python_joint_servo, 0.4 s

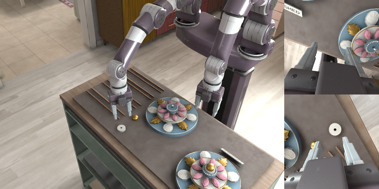R joints -11 65 22 40 9 50 -60, 606 -60 952, 4 13 -99, 91 -42 -2, 53. L joints 4 23 23 117 3 17 8, 376 207 1023, 0 -1 -100, 25 -97 1, 67. Torso joints 843. Base. Camera 1132 648 1834, -51 -56 -66, -74 67 0
right.servo_j([-0.185, 1.134, 0.378, 0.695, 0.156, 0.872, -1.043])
right.gripper.move(0.053)
left.servo_j([0.068, 0.403, 0.406, 2.036, 0.048, 0.295, 0.135])
left.gripper.move(0.067)
torso.move(0.843)
base.move(0.000, 0.000, 0.000)

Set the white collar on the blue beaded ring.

right.servo_j([-0.188, 1.342, 0.207, 0.599, 0.176, 0.904, -1.039])
left.servo_j([0.256, 0.376, 0.403, 2.052, 0.015, 0.312, -0.020])
torso.move(0.845)
